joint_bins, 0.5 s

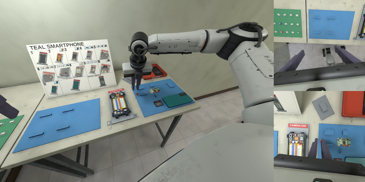R joints 110 47 -105 105 -91 81 -106, 510 -229 65, 25 -5 -97, -28 -96 -2, 15. L joints -34 136 55 100 128 -92 44, 418 249 208, 0 0 -100, 0 -100 0, 128. Torso joints 292. Head -28 42. Camera 143 -40 407, 65 -35 -67, -48 -88 0

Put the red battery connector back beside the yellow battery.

117 136 123 132 114 115 112 29 128 128 128 128 128 128 128 255 128 128 128
